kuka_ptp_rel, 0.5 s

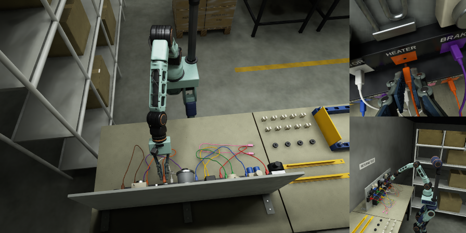R joints 14 30 3 97 24 16 -33, 710 -98 199, 64 1 -77, 1 -100 -1, 13. Torso joints 376. Base. Camera 993 -42 1164, -53 2 -85, 9 100 -3

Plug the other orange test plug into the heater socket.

PTP_REL {A1 -2.46, A2 4.26, A3 -2.32, A4 -6.53, A5 -1.12, A6 2.27, A7 2.33}
GRIP(0.0)
SET_base({forward -0.3, left 0.0, turn_left -0.01})
